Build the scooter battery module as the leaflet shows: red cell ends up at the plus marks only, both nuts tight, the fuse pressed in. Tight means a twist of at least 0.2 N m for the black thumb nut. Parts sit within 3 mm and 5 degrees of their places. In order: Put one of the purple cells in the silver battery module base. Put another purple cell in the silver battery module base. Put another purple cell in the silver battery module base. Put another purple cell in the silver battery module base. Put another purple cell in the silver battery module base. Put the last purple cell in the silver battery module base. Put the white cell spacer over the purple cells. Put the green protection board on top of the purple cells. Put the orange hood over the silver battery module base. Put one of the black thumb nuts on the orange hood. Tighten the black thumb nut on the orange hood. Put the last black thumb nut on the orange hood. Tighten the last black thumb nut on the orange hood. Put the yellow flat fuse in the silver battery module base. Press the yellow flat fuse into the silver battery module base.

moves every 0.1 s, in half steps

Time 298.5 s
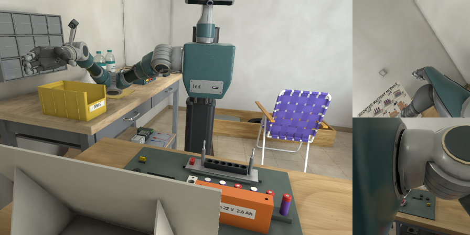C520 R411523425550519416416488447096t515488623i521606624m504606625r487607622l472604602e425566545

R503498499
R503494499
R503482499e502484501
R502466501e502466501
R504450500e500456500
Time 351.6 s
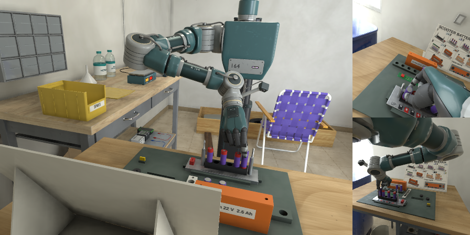C520 R555583408527595483468492405006t517533624i515561626m507545563r490543556l478541551e471517453

Rm500500501
R504500502
hold
hold
hold
R504508502
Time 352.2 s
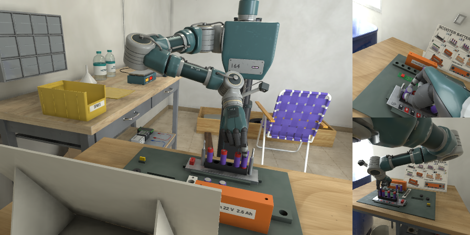C520 R555583408527595483468492405006t516532625i515561625m507545563r490543556l478541551e471517453

R504514502
R502518501
R501514503
R501508503
hold
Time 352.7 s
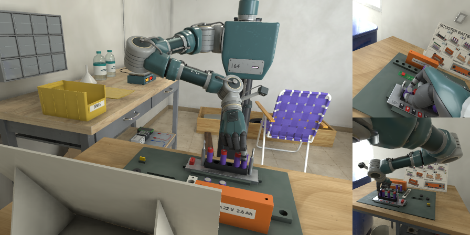C520 R555586409527595483468492405006t516532625i515561625m507545563r490543556l478541551e471519454

Rt500511497i502490497
Rt500512496i502488496
R504502502500500500500t500510497i502490497
Rt500503499i500497499
Rt500499500i500501500
Rt500498500
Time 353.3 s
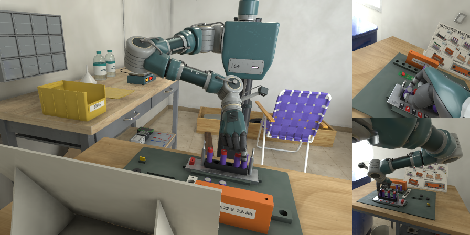C520 R555586409527595483468492405007t516532624i515562625m507545564r490543556l478541551e471519454

Rt500498500i500502500
Rt500497500i499502500
Rt500494500i499506500m500499502r500499501l500499501
Rt499492500i499508500m500500502r500500503l501498503
Ri500506500m500498505r500499504l501498505
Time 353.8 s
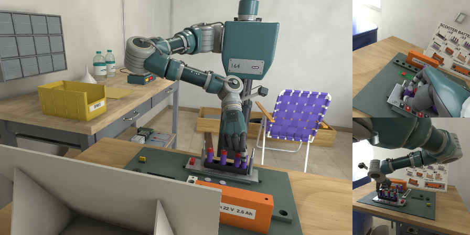C520 R555586409527595483468492405016t516525624i515568626m507544565r490543557l478540552e471519454

Rm500497505r500497505
Rm499499507r500498505
Rm499501505r500499504l500500502
Rr500500503
Rm500501502l500500502
R502496501r500500502l500500502
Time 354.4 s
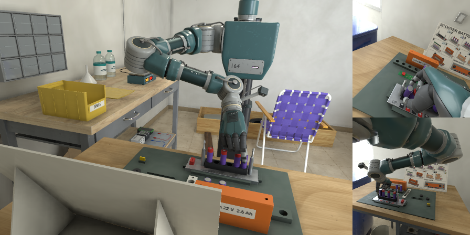C520 R555586409527595483468492405021t515522624i515572626m506543573r490540565l479539558e471519454

R502482501
R501466498500502500500l500500501e493476501
R494456490500508500500e496468498
R486456479500516500500e500468496
R476468464500526500500
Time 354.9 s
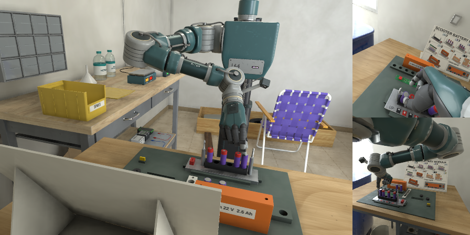C520 R553579407527595482465492407021t515522624i515572626m506544574r490540566l478539559e471514453

R470484454500534500500
R466492450500538500500
R466494450500538500500
R466492450497538501500e517500484
R466492450497538501500e521498482
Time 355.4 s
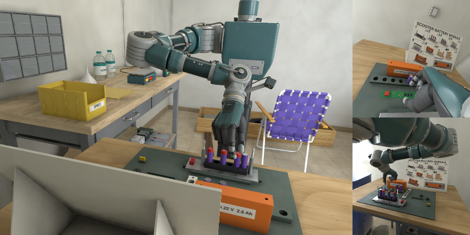C520 R544575394521595475438493422021t515522624i515572626m506544574r490540566l478539559e474514450

R466492450500538500500e521498482
R467494451500536500500
R466494448500536500500
R468498454499536502500
R477514467499526502500
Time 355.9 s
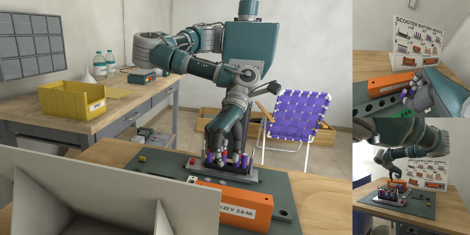C520 R534574379511594469414493450021t515522624i515572626m506544574r490540566l478539559e479515446

R489530483499514502500
R495526493498506499500e506508497
Re504500497
hold
hold
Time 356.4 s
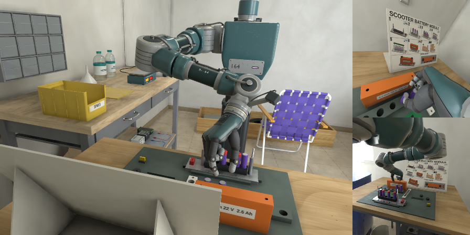C520 R532578377509594468411493456021t515522624i515572626m506544574r490540566l478539559e481517444

R504520502
R503544499
R502552501
R502542501
R503526504
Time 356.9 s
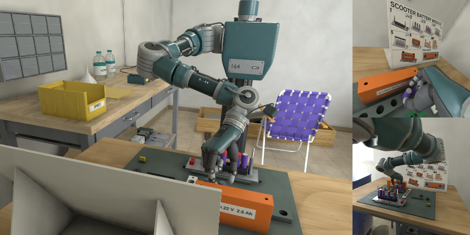C520 R532587376509594468411493455021t515522624i515572626m506544574r490540566l478539559e483523445

hold
R502500501
hold
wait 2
Rt500505500i500494500
hold
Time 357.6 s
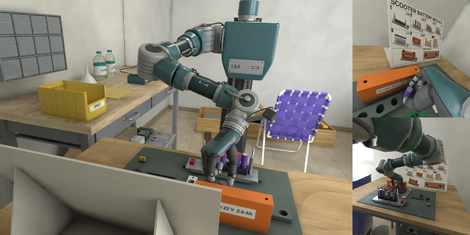C520 R532589377509594468411493455019t515523624i515571626m506544574r490540566l478539559e483523445

Rt500505500i500494500
Rt499504500i500494500
Rt499504500i500494500
Rt500504500i501493500
Rt500504500i501493500
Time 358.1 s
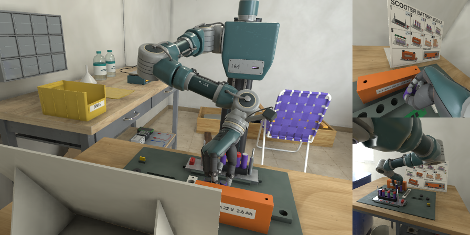C520 R532589377509594468411493455008t515530624i515561626m506544574r490540566l478539559e483523445

Rt500501500i500497499
Rt501507498i501492497m500500499r500500499
Rt501514496i502486495m500500497r500500497l501500497
Rt502519494i503483494
Rt502518494m500500497r500500497
